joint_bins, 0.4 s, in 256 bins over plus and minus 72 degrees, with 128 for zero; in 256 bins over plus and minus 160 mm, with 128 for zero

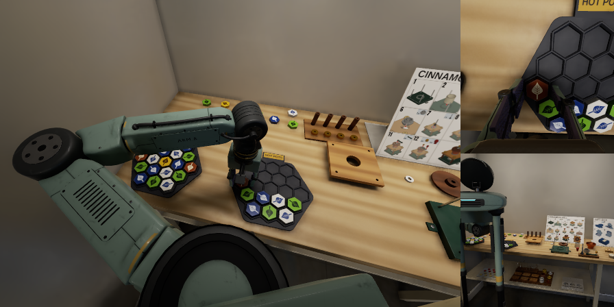R joints -51 95 83 142 -99 -91 -68, 508 -102 34, 0 0 -100, -38 -93 0, 50. Torso joints 618. Base. Head -10 52. Camera 230 -13 541, 61 -11 -79, -17 -98 0

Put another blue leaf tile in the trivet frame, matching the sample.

127 129 124 126 124 126 131 107 128 128 128 128 128 128
